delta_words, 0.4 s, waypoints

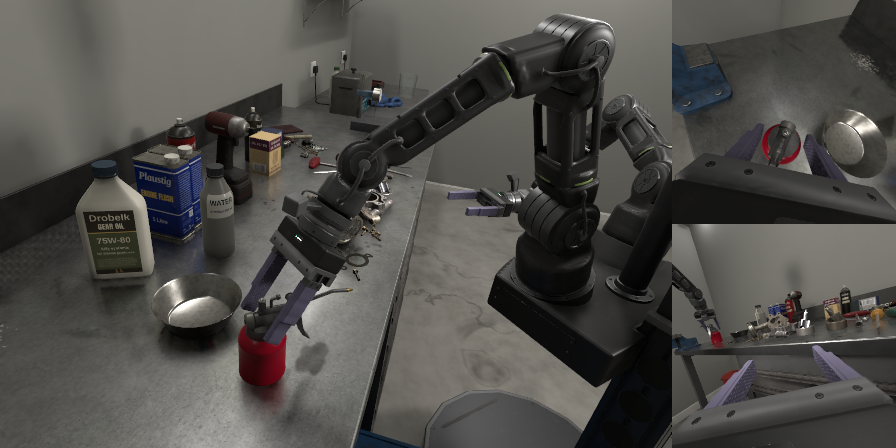R 417 521 1155, -96 -2 -28, -28 -1 96, 95. L -72 423 481, -48 82 -32, -56 0 83, 68. Camera 1426, 4 47 88, 100 -8 0

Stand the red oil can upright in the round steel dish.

R right 0 tipaway 0 L left 1 down 6 tipaway 0 close 40
